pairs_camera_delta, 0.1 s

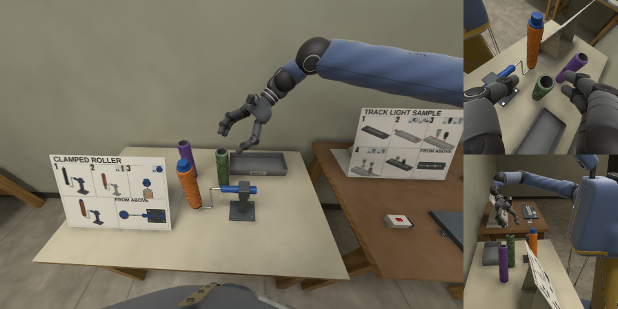R 1 -56 567, -66 72 24, -54 -67 51, 83, tips 0 -54 176, 15 52 178, -15 52 178. Camera 1387, 0 -72 -69

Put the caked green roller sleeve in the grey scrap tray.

position x=+19 y=+9 z=+31 rotation rx=-5.0 ry=-1.3 rz=+7.9 grip=+1 thumb thumb_x=+0 thumb_y=+0 thumb_z=+1 index index_x=+0 index_y=+0 index_z=+0 middle middle_x=+0 middle_y=+0 middle_z=+0
